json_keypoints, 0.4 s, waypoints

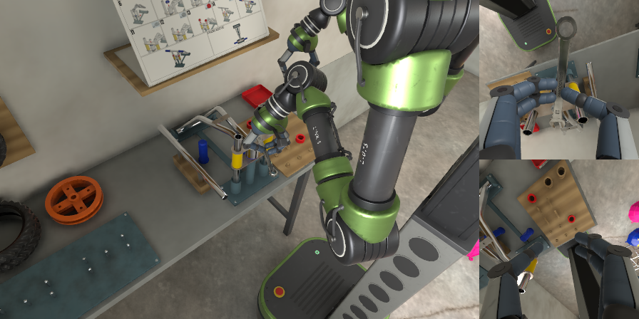R 455 -126 302, 0 0 -100, -54 -84 0, 48, tips 0 -33 145, 12 32 146, -12 32 146. L 311 168 268, 2 0 -100, 49 87 1, 4, tips 0 11 128, 12 -11 131, -12 -11 131. Base. Camera -62 656 960, 44 -46 -77, -69 -72 4
{"right": {"points": [454.6, -125.9, 421.8, 473.0, -97.5, 301.7, 436.2, -155.1, 301.9], "thumb": [0.0, -33.4, 145.2], "index": [11.5, 31.9, 146.5], "middle": [-11.5, 32.2, 146.2]}, "left": {"points": [308.8, 168.2, 388.0, 317.1, 178.8, 268.1, 305.3, 157.6, 267.9], "thumb": [0.0, 10.6, 127.9], "index": [11.5, -10.9, 130.9], "middle": [-11.5, -10.8, 131.3]}, "base": [0.0, 0.0, 0.000]}

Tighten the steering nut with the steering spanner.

{"right": {"points": [455.1, -126.3, 421.1, 473.0, -97.5, 301.0, 436.7, -155.5, 301.2], "thumb": [0.0, -33.6, 145.3], "index": [11.5, 32.0, 146.4], "middle": [-11.5, 32.1, 146.3]}, "left": {"points": [294.2, 136.0, 346.1, 301.8, 145.8, 226.3, 296.5, 126.5, 226.0], "thumb": [0.0, 6.0, 125.3], "index": [11.5, -6.6, 128.2], "middle": [-11.5, -6.3, 128.5]}, "base": [-0.3, -0.1, 0.000]}
